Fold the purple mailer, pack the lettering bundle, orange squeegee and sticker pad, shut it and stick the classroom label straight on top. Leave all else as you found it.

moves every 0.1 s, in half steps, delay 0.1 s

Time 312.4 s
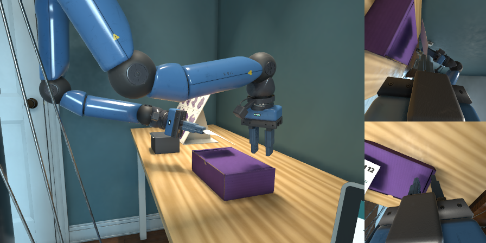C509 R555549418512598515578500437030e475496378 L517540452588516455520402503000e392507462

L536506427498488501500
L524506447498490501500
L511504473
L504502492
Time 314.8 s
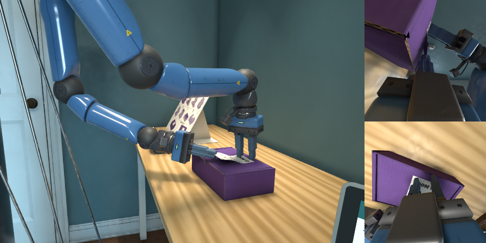C509 R549558438509599510578499437030e477492388 L525554431592513464516402506000e402507463

L500500500500500500509
hold
hold
hold
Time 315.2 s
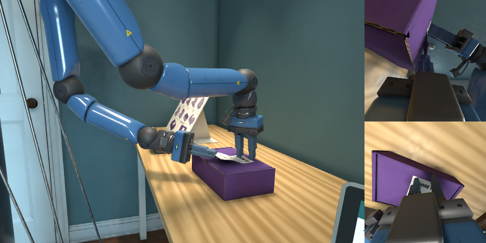C509 R549559438509599510578499437030e477492389 L525554431592513464516402506000e402507463

hold
hold
hold
hold
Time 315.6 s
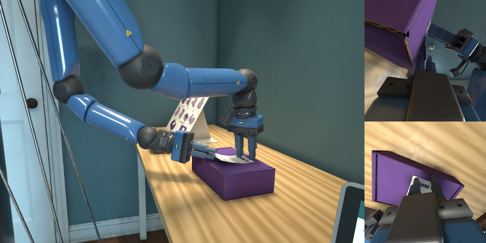C509 R549559438509599510578499437030e477492389 L525554431592513464516401506009e402507463

hold
L500500503
L489500509
L478498518
L473498527
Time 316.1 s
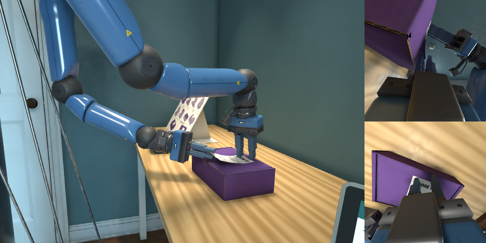C509 R549559438509599510578499437030e477492389 L523554433592513464516402506009e401507463

L471496537
R500496500 L468490555
R494488499 L466482569
R475486492 L466474572
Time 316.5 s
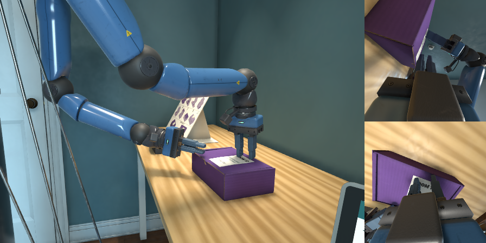C509 R549558438509599510578500437030e477492388 L516553443592513464516402506009e393507463

R453494484 L468468568
R464510488 L474470553
R488520495 L481478537
R500516500 L492490519
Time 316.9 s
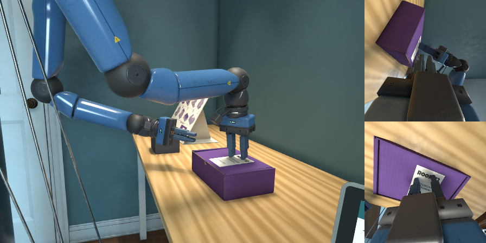C509 R542558435509599511578500437030e471497385 L509546456592513464516402506009e385506460

R503506500
R503496500
R497486500 L503500500
R475484492
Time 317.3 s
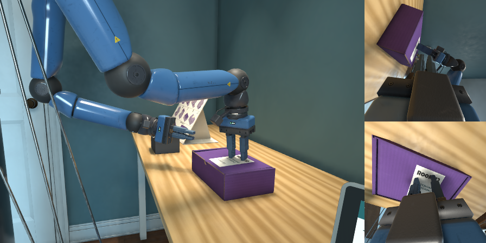C509 R542558435509599511578500437030e471497385 L509546458592513464516402506009e384506459

R455494483
R464510488
R486522496
R500518500
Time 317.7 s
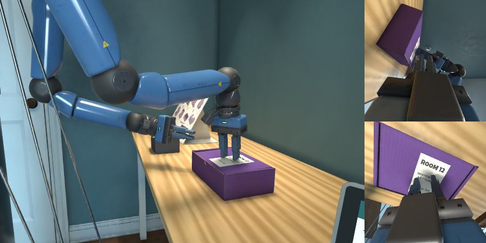C509 R536558433509599511578500437030e465500382 L509546458592513464516401506009e384506459

hold
R503496500
R499484498
R475482492
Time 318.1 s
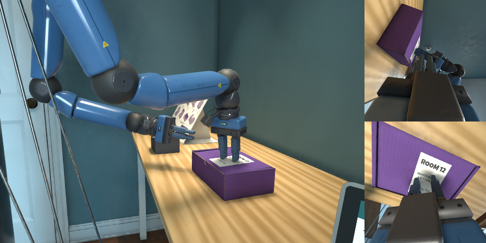C509 R536558433509599510578500437030e465500382 L509546458592513464516402506009e384506459

R453492484
R463512486
R486524496
R498520501
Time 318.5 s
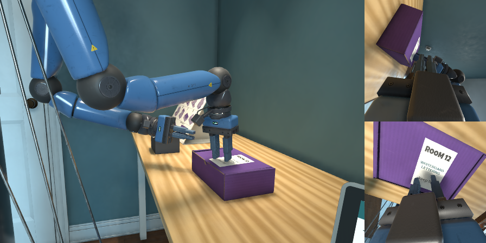C509 R529558431509599511578500437030e459502378 L509546458592513464516401506009e384506459

hold
hold
hold
hold
L504500502
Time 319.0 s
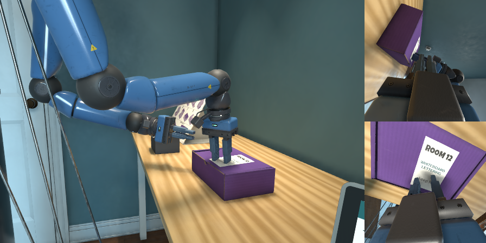C509 R529559431509599510578499437030e459502378 L509546458592513464516401506009e384506459

hold
hold
hold
R502486499501500502530 L494492515500500500540
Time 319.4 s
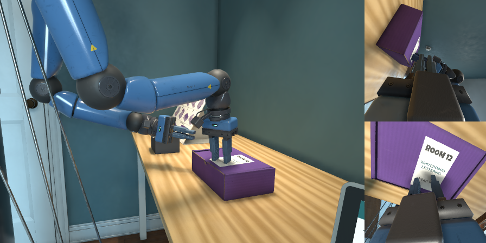C509 R529559431509599510578499437030e459502378 L509546458592513464516401506009e385506459

R505464493503500500500 L486484530500500500540
R517456468505500496500 L476476543500500500540
R526462437508500494500 L471470550500500500540
R532470419509500492500 L474472544500500500533
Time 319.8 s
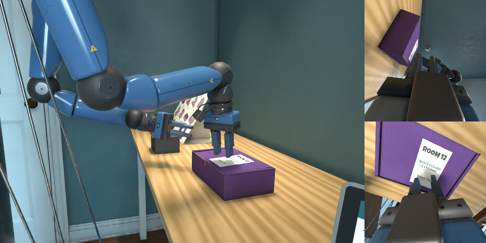C509 R531553428510599512578500437030e458503377 L506543464592513464516402506027e383505456

R534476415509500492500 L481480531
R535478414509500492500 L491492515
R537480415509500492500 L499498506
R538480417509500492500
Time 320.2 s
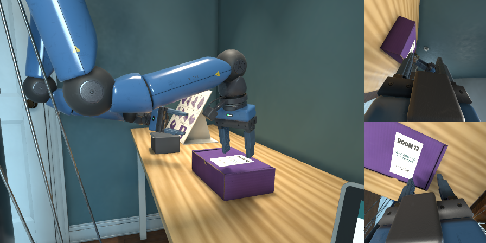C509 R538547409516597519578500437060e455504369 L502538471592513464516402506060e383505453

R536480421508500494500
R526484434506500495500
R519488454503500495500
R511494475
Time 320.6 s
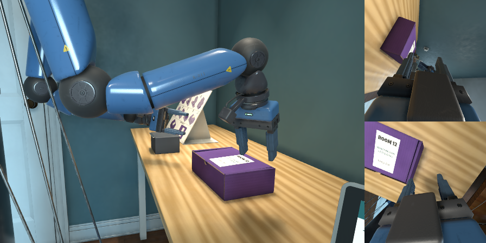C509 R545543392520594526578501437060e456505365 L502538471592513464516402506060e383505453

hold
R500500500500500500500
hold
hold
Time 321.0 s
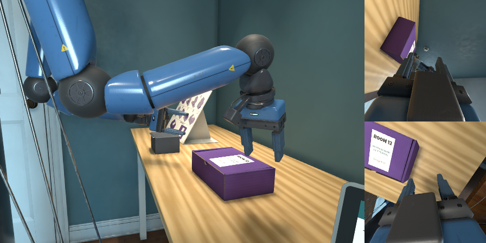C509 R547543389521594526578500437060e457505364 L502538471592513464516402506060e383505453

hold
L499498498
hold
L499500498
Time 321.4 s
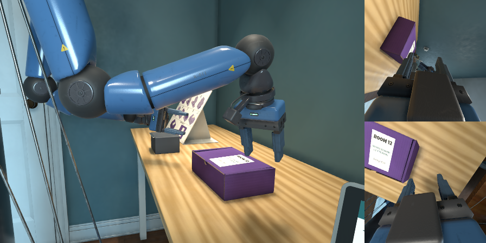C509 R547543389521594526578500437060e457505364 L502538471592513464516401506060e383505453

hold
hold
hold
hold
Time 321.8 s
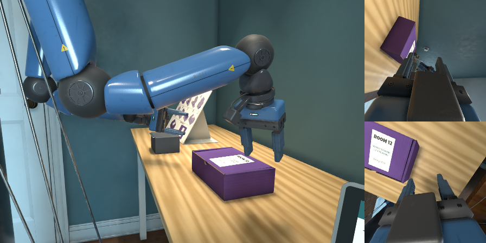C509 R547543389521594526578500437060e457505364 L502538471592513464516402506060e383505453

hold
hold
hold
hold
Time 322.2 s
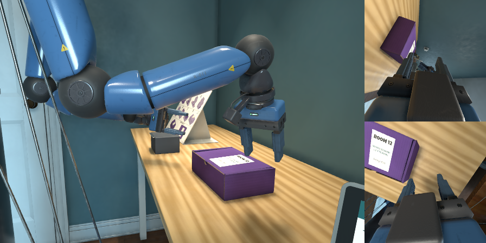C509 R547543389521594526578500437060e457505364 L502538471592513464516402506060e383505453

done
